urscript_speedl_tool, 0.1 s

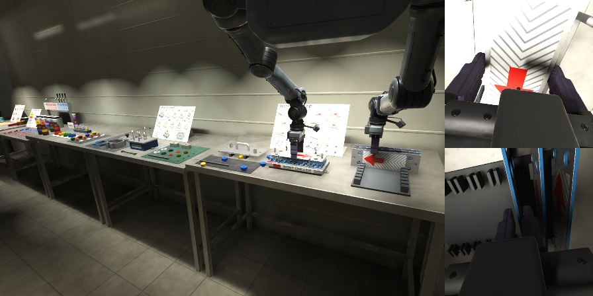R 669 407 1081, 0 100 0, 56 0 83, 14. L 342 429 1170, 1 100 0, 55 0 83, 89. Base. Camera 505, -2 30 95, 100 8 0

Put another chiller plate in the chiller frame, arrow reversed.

speedl(in_tool([0.001, -0.006, 0.033, 0.00, 0.00, 0.00]), a=5) # right
rq_move(254) # right
speedl(in_tool([0.002, -0.001, 0.028, 0.00, 0.00, 0.00]), a=5) # left
rq_move(0) # left
set_base([0.000, 0.000, 0.00])
